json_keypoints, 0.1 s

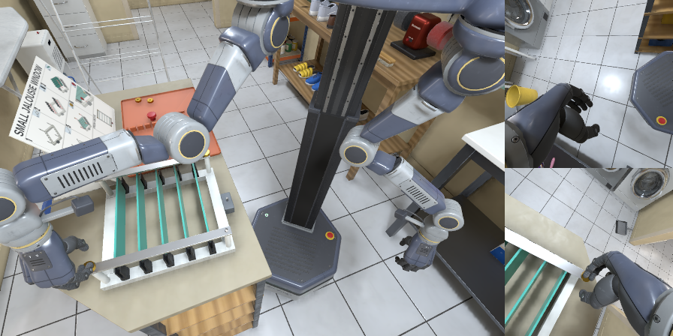R 582 -426 1001, -39 -25 -88, 75 48 -47, 25, tips 15 26 124, 23 65 124, 7 66 124, -10 41 66, -21 39 60. L 150 349 706, -42 0 -91, -91 0 42, 38, tips 15 -20 124, 21 -73 125, 4 -74 125, -12 -74 122, -28 -76 110. Base. Camera 650 -25 1547, -61 -21 -77, -34 94 1
{"right": {"points": [628.3, -395.8, 1107.1, 564.8, -437.1, 1011.3, 598.2, -415.7, 990.4], "thumb": [14.9, 25.6, 124.2], "index": [23.1, 64.6, 124.5], "middle": [6.6, 66.3, 124.2], "ring": [-9.6, 40.6, 66.0], "little": [-20.9, 39.4, 59.5]}, "left": {"points": [201.2, 349.1, 814.3, 124.1, 348.9, 717.9, 176.7, 348.8, 693.3], "thumb": [15.2, -20.4, 124.2], "index": [21.0, -73.2, 125.1], "middle": [4.1, -73.7, 125.1], "ring": [-12.4, -74.0, 121.7], "little": [-27.7, -76.0, 109.5]}, "base": [0.0, 0.0, 0.000]}

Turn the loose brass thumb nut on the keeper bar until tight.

{"right": {"points": [633.0, -414.8, 1100.9, 554.5, -420.9, 1006.9, 598.7, -417.6, 983.2], "thumb": [14.6, 26.0, 124.2], "index": [24.1, 72.0, 125.5], "middle": [5.6, 70.1, 126.2], "ring": [-9.6, 40.6, 66.1], "little": [-21.6, 39.5, 59.0]}, "left": {"points": [201.3, 349.0, 814.5, 123.9, 348.8, 718.2, 176.9, 348.8, 693.4], "thumb": [15.3, -20.1, 124.2], "index": [21.0, -73.7, 125.9], "middle": [4.1, -73.6, 125.1], "ring": [-12.4, -73.8, 121.7], "little": [-27.6, -76.5, 109.6]}}
